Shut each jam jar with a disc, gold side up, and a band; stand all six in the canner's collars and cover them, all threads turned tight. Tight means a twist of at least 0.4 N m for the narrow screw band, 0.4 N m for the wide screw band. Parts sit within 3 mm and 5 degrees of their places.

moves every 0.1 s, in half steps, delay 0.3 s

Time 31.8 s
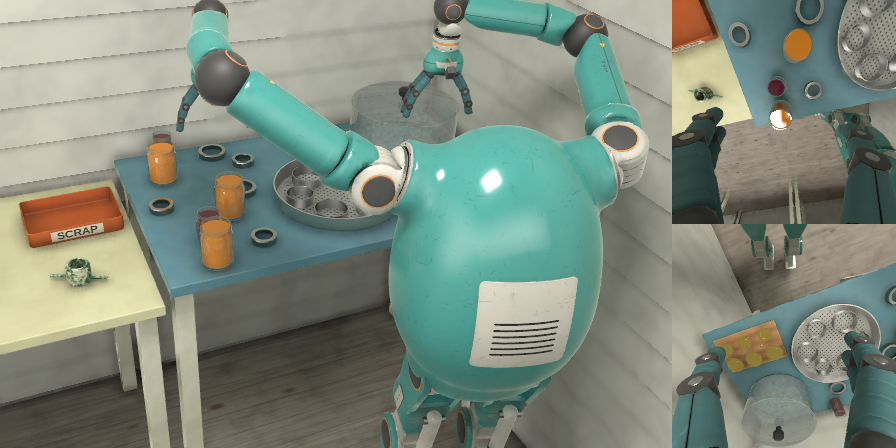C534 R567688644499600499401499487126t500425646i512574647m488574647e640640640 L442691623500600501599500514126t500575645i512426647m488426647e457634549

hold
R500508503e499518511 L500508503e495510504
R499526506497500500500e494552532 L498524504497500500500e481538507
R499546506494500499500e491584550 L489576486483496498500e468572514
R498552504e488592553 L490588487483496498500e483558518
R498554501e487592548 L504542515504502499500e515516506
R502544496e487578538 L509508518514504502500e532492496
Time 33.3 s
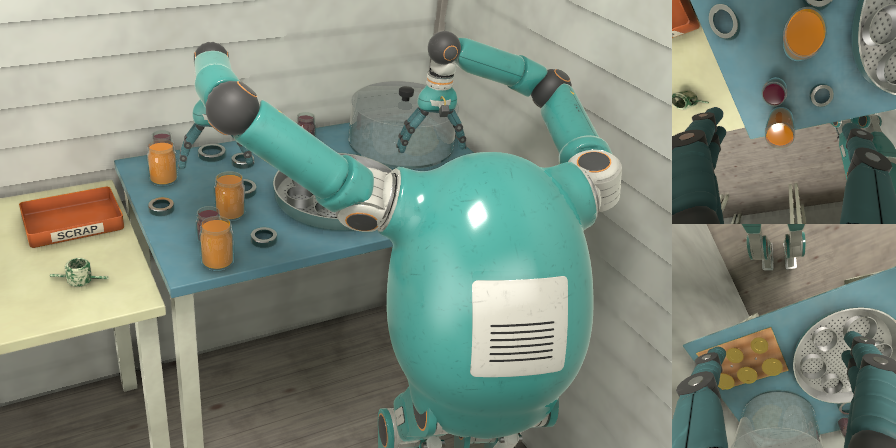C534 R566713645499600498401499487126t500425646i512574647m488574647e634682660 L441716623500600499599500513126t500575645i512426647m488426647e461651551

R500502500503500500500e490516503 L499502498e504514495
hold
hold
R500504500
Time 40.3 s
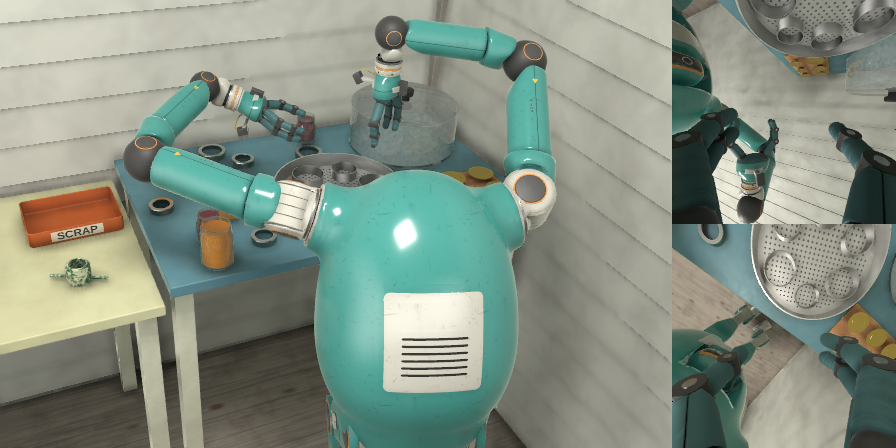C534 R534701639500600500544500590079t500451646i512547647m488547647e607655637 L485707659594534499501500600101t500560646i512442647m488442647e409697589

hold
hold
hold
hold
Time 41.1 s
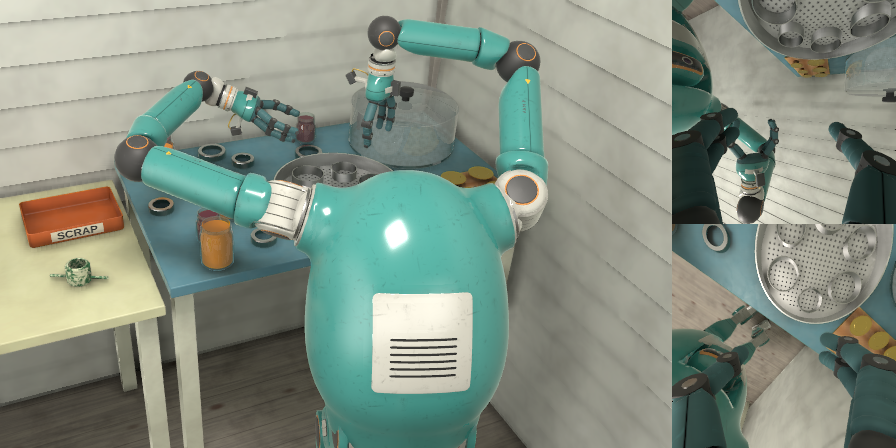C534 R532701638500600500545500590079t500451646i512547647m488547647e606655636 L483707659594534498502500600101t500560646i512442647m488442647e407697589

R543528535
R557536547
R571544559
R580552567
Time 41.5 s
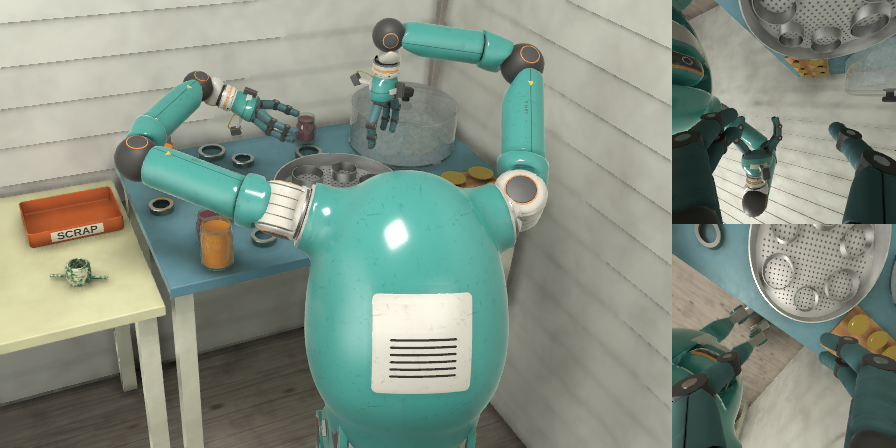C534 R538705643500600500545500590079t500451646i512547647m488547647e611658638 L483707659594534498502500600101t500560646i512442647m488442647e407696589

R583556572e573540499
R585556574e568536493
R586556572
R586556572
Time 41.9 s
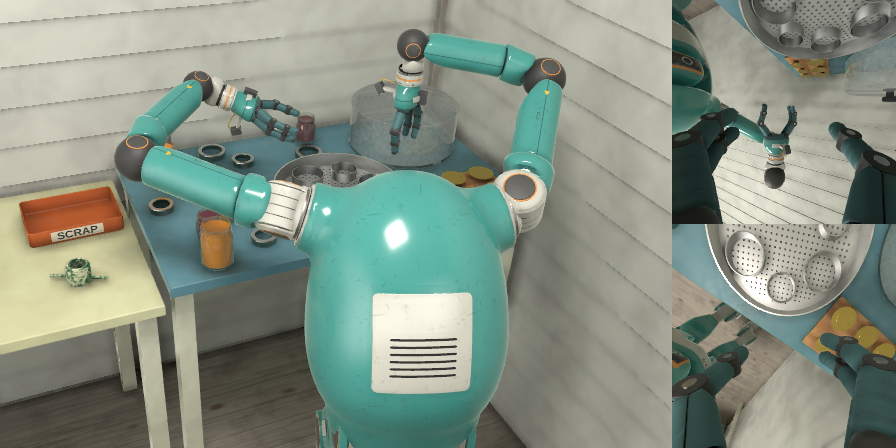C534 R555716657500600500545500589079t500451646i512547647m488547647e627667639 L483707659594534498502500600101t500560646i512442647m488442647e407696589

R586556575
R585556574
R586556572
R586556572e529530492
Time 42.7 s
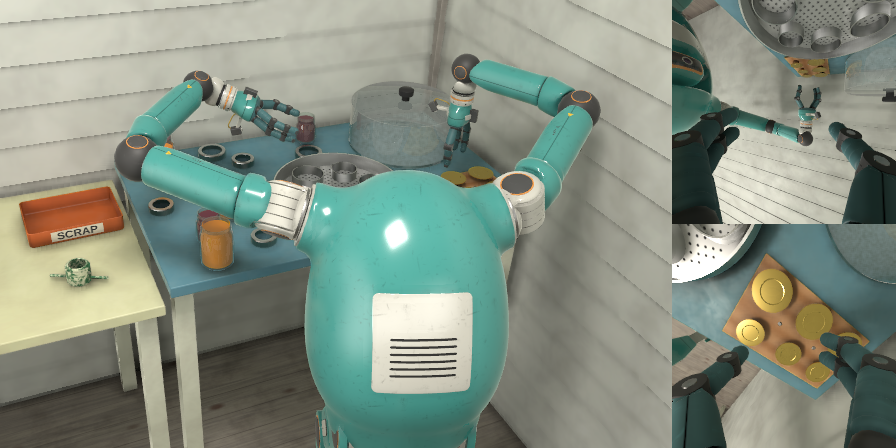C534 R593741689500600500545500589079t500451646i512547647m488547647e646683635 L483707659594534498502500600101t500560646i512442647m488442647e407696589

R541526537
R528518524
R514510512
hold
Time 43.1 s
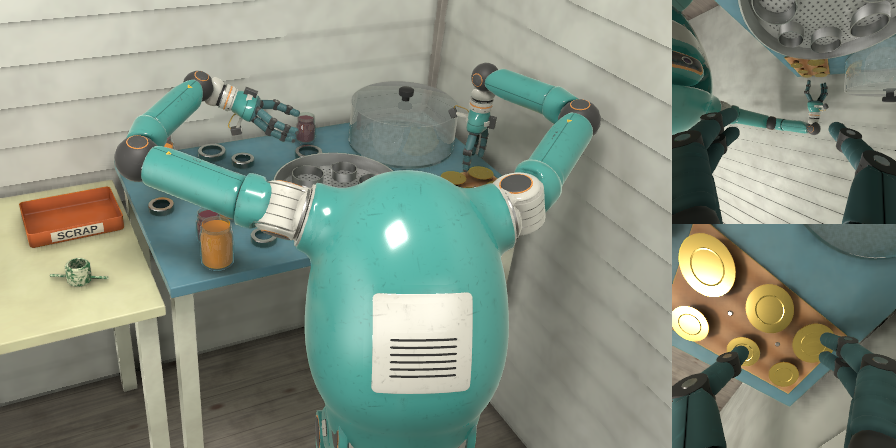C534 R607750700500600500545500589079t500451646i512547647m488547647e647688636 L483707659594534498502500600101t500560646i512442647m488442647e407697589

hold
hold
hold
R512508509
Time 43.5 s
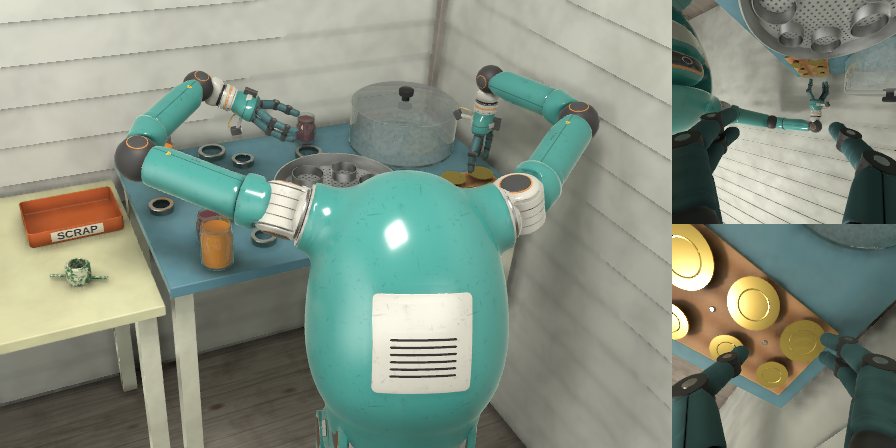C534 R609751701500600500545500589079t500451646i512547647m488547647e647689637 L483707659594534498502500600101t500560646i512442647m488442647e407697589

R522518518
R527532522
R526540520
R516536511
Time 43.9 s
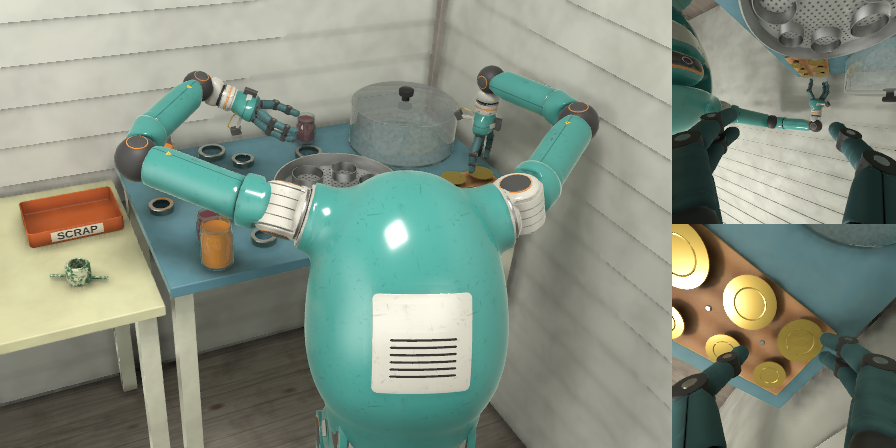C534 R611753703500600500545500589079t500451646i512547647m488547647e646690637 L483707659594534498502500600101t500560646i512442647m488442647e407697589

R505528504
R500520500
R500514500
hold
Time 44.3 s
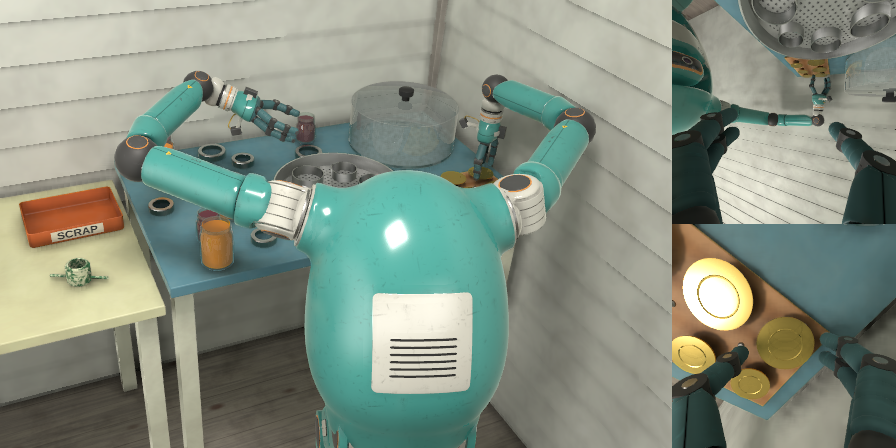C534 R615760706500600500545500589079t500451646i512547647m488547647e646694638 L483707659594534498502500600101t500560646i512442647m488442647e407697589

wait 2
R500500500t500505500i500495500m500495500
Re498496501
Ri500495500m500495500
R500500500t500502500i500495500m500495500
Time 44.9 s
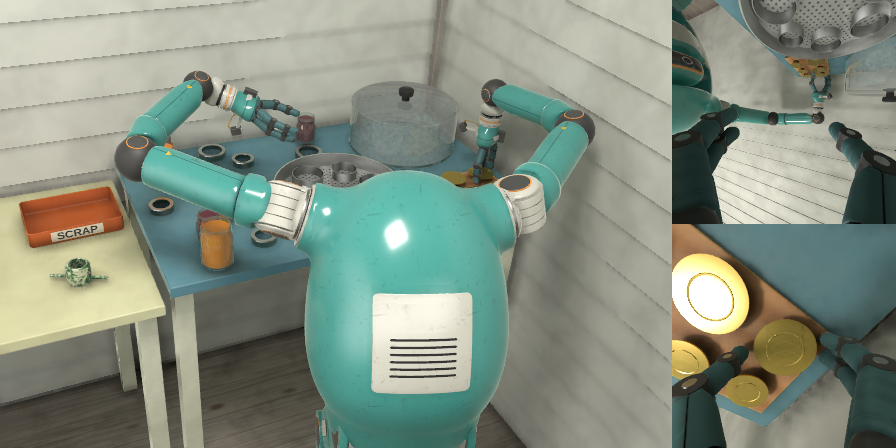C534 R615762706500600500545500589077t500452646i512547647m488547647e646695638 L483707659594534498502500600101t500560646i512442647m488442647e407697589

Rt500499500i500499500m500499500
Rt500502500i500499500m500499500
Rt500503500i500498500m500498500
Rt500502500
hold
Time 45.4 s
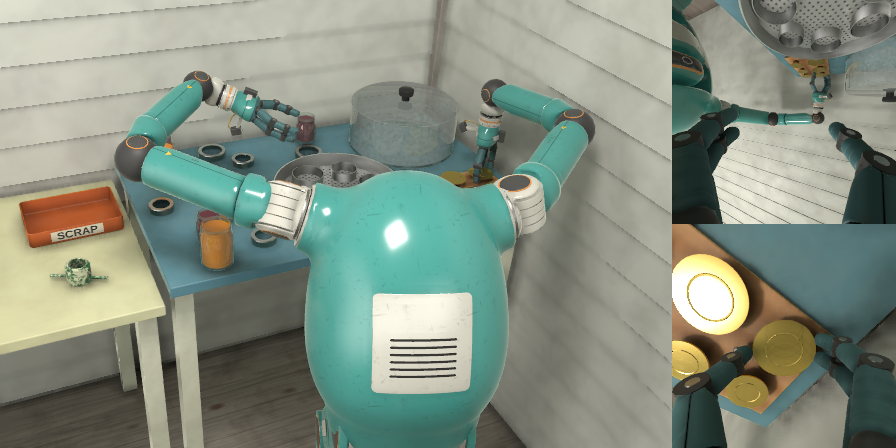C534 R615762706500600500545500589066t500457646i512540647m488540647e646695638 L483707659594534498502500600101t500560646i512442647m488442647e407697589

Rt500501500
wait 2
R497482500498494501500
R491464495498484501500
R474452482500458500500
R452448467502432499500e504472495
R428448452500420500500e498468494 Le501496502
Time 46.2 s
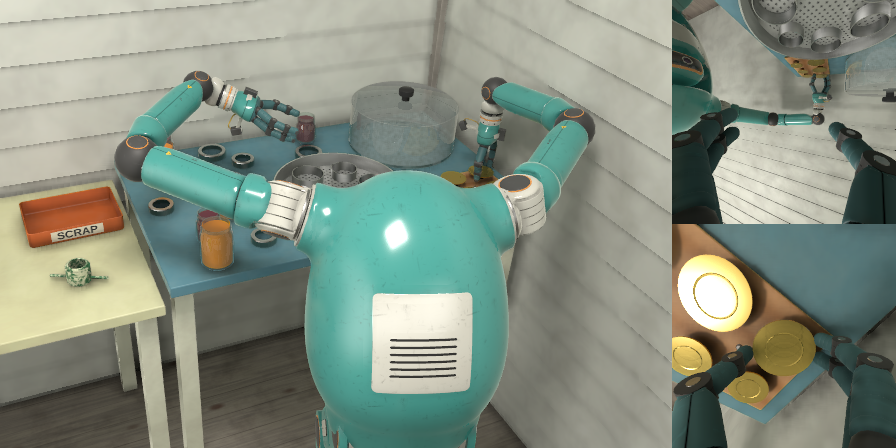C534 R614759705500600500540500592066t500457646i512540647m488540647e646693638 L483707659594534498502500600101t500560646i512442647m488442647e407697589

R411454440500414500500
R400462433499412498500
R397462433500410500500
R397468433498410501500e468482514
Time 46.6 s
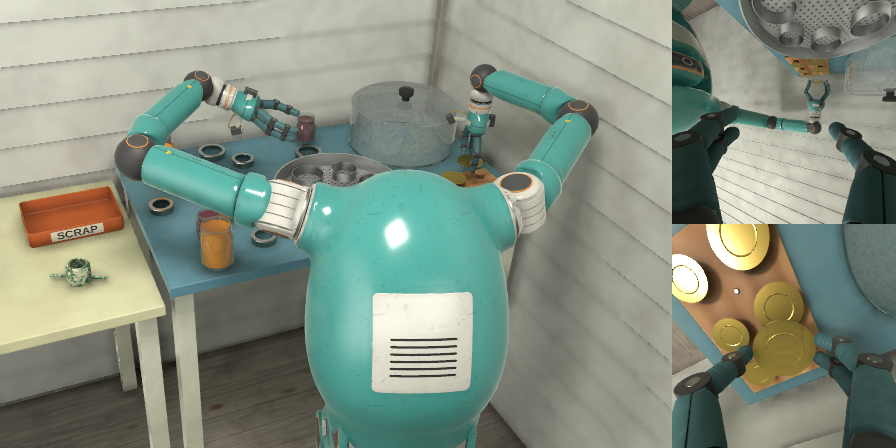C534 R599748695500600500483500598066t500457646i512540647m488540647e646688637 L483707659594534498502500600101t500560646i512442647m488442647e407696589

R397470433497412500500e456478519
R397468433499414498500
R397470433499412498500
R397470433498412501500
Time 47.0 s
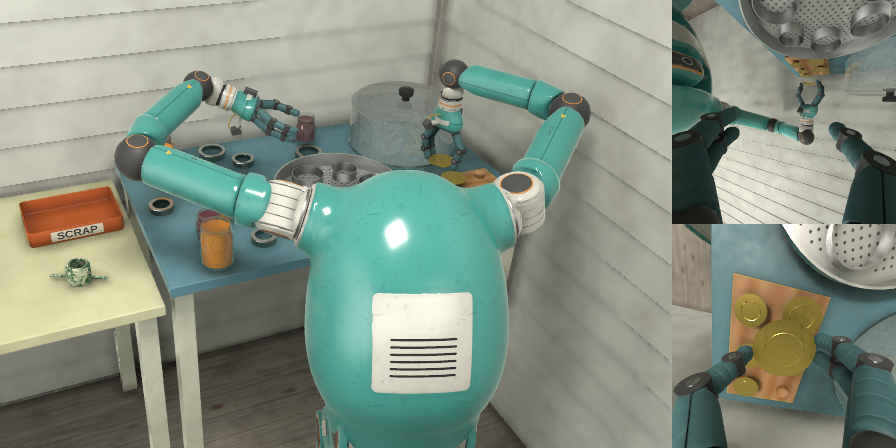C534 R576740681500600500424500565066t500457646i512540647m488540647e638683640 L483707659594534498502500600101t500560646i512442647m488442647e407696589

R403472436498412501500
R416474444500412500500e437488516
R432478454499416498500e443488511
R449484466499436498500
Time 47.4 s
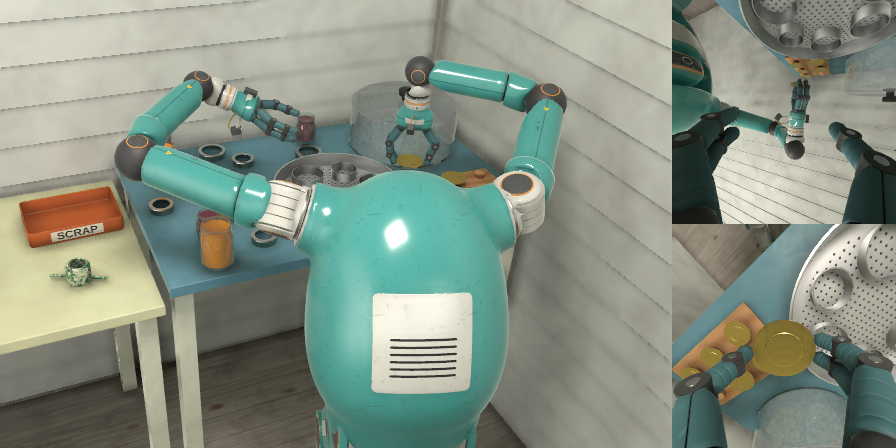C534 R553733666500600500400500503066t500457646i512540647m488540647e624682646 L483707659594534498502500600101t500560646i512442647m488442647e407696589

R466492479498458501500
R483496488498478501500
hold
hold
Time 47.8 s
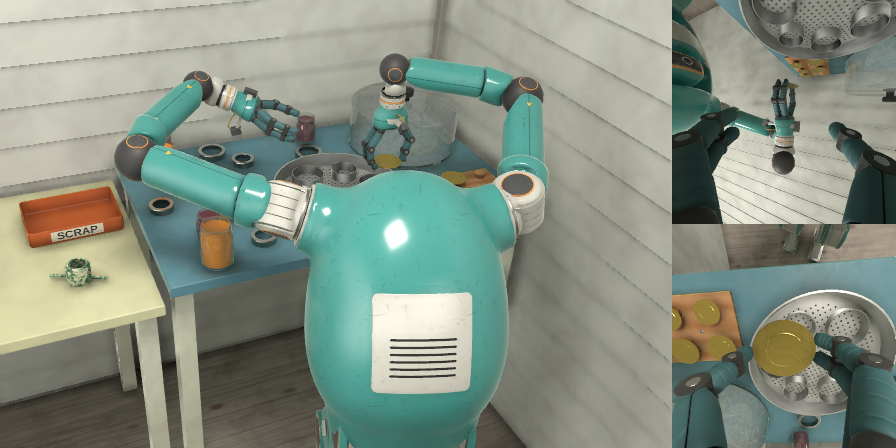C534 R541730658500600500411500455066t500457646i512540647m488540647e614680648 L483707659594534498502500600101t500560646i512442647m488442647e407696589

hold
B500500502
B500501510
B500503520
B500505530
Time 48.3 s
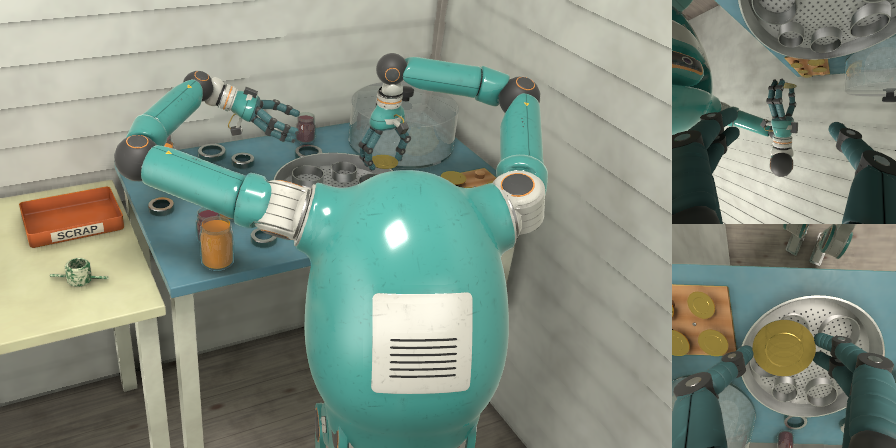C534 R540729658500600499412500452066t500457646i512540647m488540647e613680648 L483707659594534498502500600101t500560646i512442647m488442647e407696588

B500507540
B500508549
B499509557
B499510563
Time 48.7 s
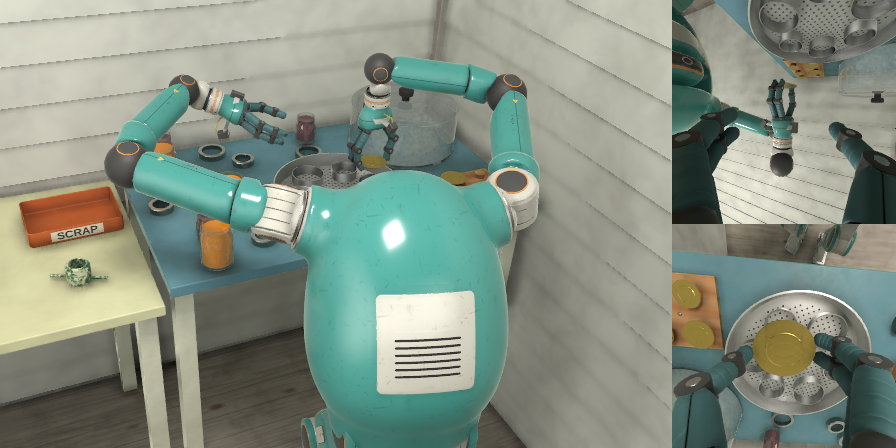C534 R529729657500600499417500445066t500457646i512540647m488540647e602680653 L471707653594534507493500600101t500560646i512442647m488442647e402696576

B499511569
B499512574
R498500501501500502500 B499512577
B499512578
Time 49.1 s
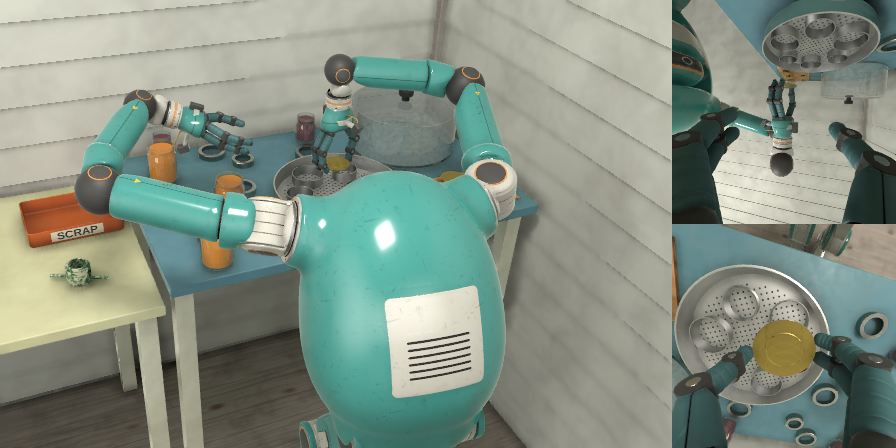C534 R503729651501600499429500430066t500457646i512540647m488540647e576680662 L448707636591534524474500597101t500560646i512442647m488442647e394696548

B499512578
B500512577
B500512574
B499512570
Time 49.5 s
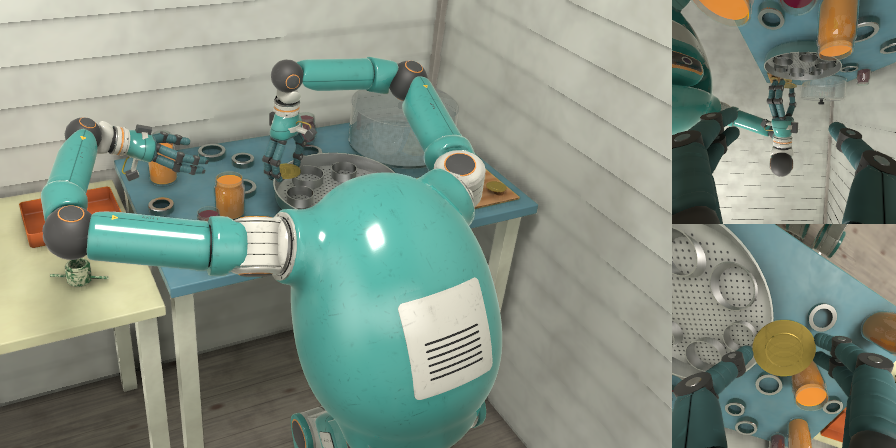C534 R474729638500600500448500415066t500457646i512540647m488540647e542680665 L423707610582534545452500588101t500560646i512442647m488442647e393696511

B499511564
R502498499 B499509557
B500507550
B500506541
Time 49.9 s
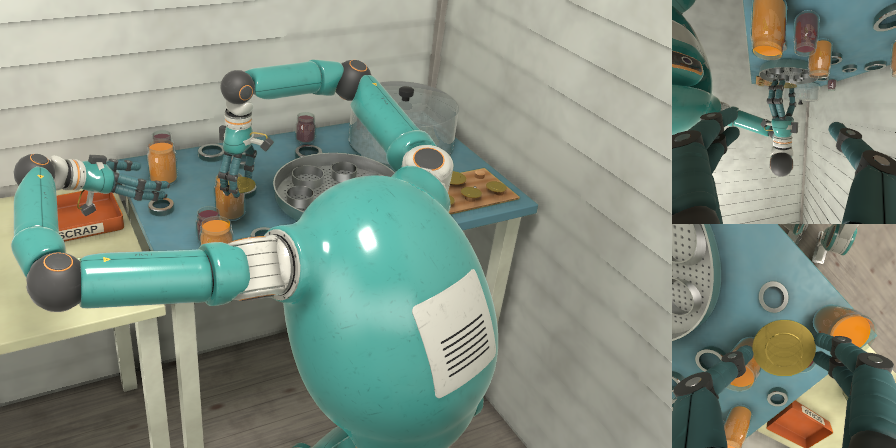C534 R450729619500600500467500406066t500457646i512540647m488540647e511680661 L407707581571534562434500575101t500560646i512442647m488442647e399696478

B500505532
B500504522
B500502512
hold
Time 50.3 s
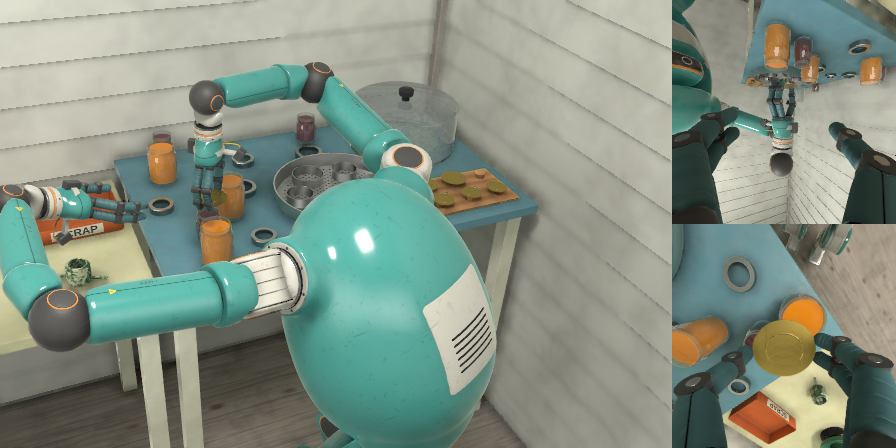C534 R439729606500600500480500402066t500457646i512540647m488540647e494680656 L401707563562534571425500566101t500560646i512442647m488442647e406696460

hold
hold
hold
hold
